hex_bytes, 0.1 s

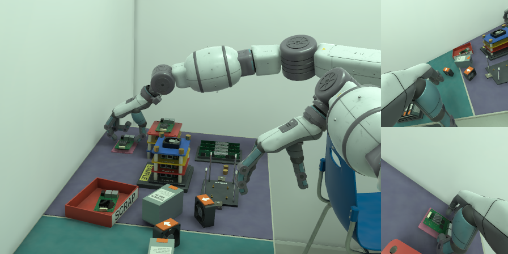R -187 670 1582, -1 100 4, -99 -2 11, 37, tips 22 19 142, 23 98 143, 9 55 93. L 215 516 1007, 0 100 0, 99 0 15, 119, tips 22 14 152, 30 -130 154, 6 -130 154. Camera 695, 2 36 93, 100 -5 0

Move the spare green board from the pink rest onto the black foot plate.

7FE7FF818800800800B13800800800800800800800800800801800800800800800000800800800800800800800800800
